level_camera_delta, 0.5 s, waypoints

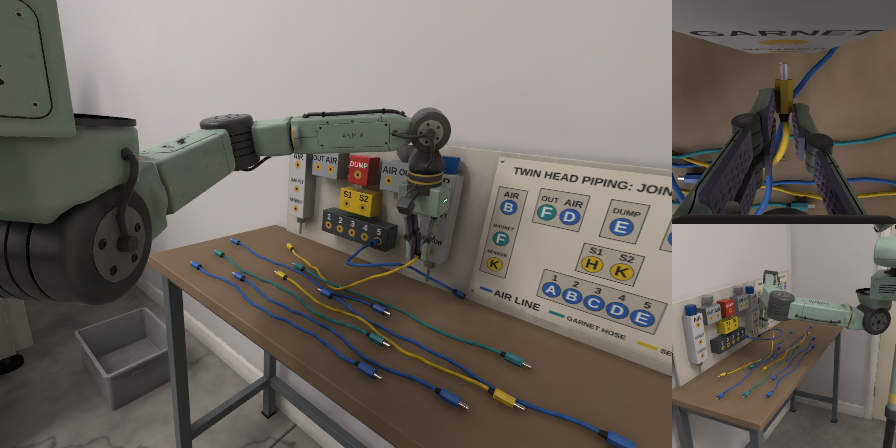R 194 235 623, 13 98 15, 77 0 -64, 14. Base. Camera 353, 2 29 96, 100 -8 0

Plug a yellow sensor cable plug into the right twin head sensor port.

R509500510501500499486
